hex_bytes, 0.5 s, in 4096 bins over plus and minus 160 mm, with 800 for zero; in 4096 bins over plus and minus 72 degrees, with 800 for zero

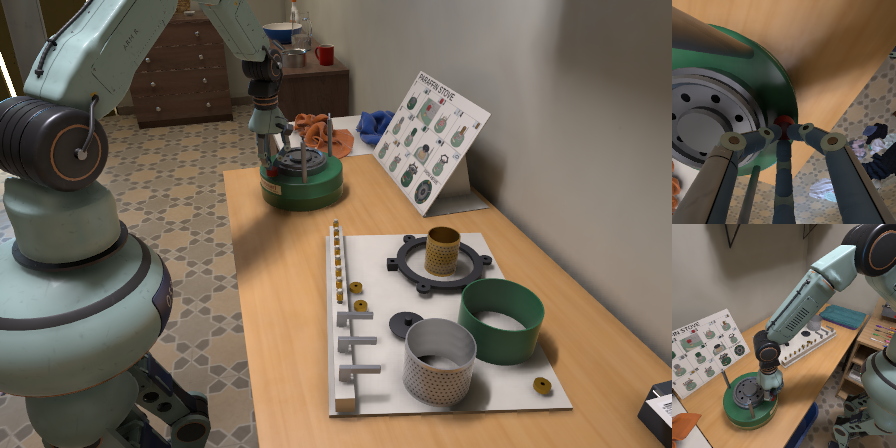R -174 522 1142, 0 100 0, -98 0 -19, 9, tips 0 -12 147, 11 7 147, -11 6 147. Base. Camera 644, 0 53 85, 100 1 0

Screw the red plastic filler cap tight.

7FF7FE8667FF802826F04800800800800800800800800800800800800
